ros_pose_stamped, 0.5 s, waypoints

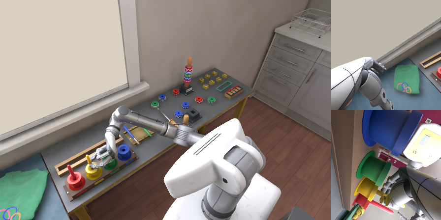R 565 85 110, 10 98 -18, -99 10 0, 10, tips 16 38 135, 25 63 136, 7 64 136, -11 45 64. L 547 423 338, 0 0 -100, -100 0 0, 104, tips 9 10 133, 25 -112 135, 7 -113 135, -11 -113 131. Base. Camera 21 223 895, 49 -53 -69, -71 -70 3
right_pose: {position: {x: 0.5650, y: 0.0847, z: 0.1099}, orientation: {x: -0.514, y: 0.572, z: 0.429, w: 0.473}}
right_gripper: {position: 0.0096}
right_thumb: {thumb_x: 0.0164, thumb_y: 0.0378, thumb_z: 0.1348}
right_index: {index_x: 0.0255, index_y: 0.0632, index_z: 0.1358}
right_middle: {middle_x: 0.0070, middle_y: 0.0638, middle_z: 0.1355}
right_ring: {ring_x: -0.0106, ring_y: 0.0448, ring_z: 0.0639}
left_pose: {position: {x: 0.5473, y: 0.4226, z: 0.3383}, orientation: {x: 0.707, y: -0.707, z: 0.000, w: 0.001}}
left_gripper: {position: 0.1037}
left_thumb: {thumb_x: 0.0088, thumb_y: 0.0099, thumb_z: 0.1331}
left_index: {index_x: 0.0249, index_y: -0.1125, index_z: 0.1348}
left_middle: {middle_x: 0.0065, middle_y: -0.1126, middle_z: 0.1353}
left_ring: {ring_x: -0.0114, ring_y: -0.1132, ring_z: 0.1313}
base: {forward: 0.0000, left: 0.0000, turn_left: 0.000}

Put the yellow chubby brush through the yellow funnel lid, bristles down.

right_pose: {position: {x: 0.5653, y: 0.0846, z: 0.1088}, orientation: {x: -0.515, y: 0.575, z: 0.428, w: 0.469}}
right_gripper: {position: 0.0113}
right_thumb: {thumb_x: 0.0163, thumb_y: 0.0365, thumb_z: 0.1347}
right_index: {index_x: 0.0256, index_y: 0.0641, index_z: 0.1358}
right_middle: {middle_x: 0.0070, middle_y: 0.0648, middle_z: 0.1355}
right_ring: {ring_x: -0.0106, ring_y: 0.0448, ring_z: 0.0638}
left_pose: {position: {x: 0.5476, y: 0.4226, z: 0.3382}, orientation: {x: 0.707, y: -0.707, z: 0.000, w: 0.002}}
base: {forward: 0.0000, left: 0.0001, turn_left: 0.000}
